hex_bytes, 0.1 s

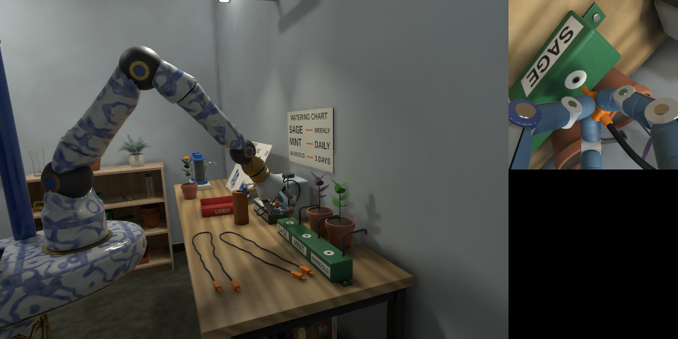R 89 289 875, 50 81 30, 68 -59 43, 6, tips 0 -7 143, 12 4 145, -12 4 145. Base. Camera 384, -1 17 99, 100 5 0

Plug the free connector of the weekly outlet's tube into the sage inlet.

7FA7ED81E7FA7F27F4FB8800800800800800800800800800800800800
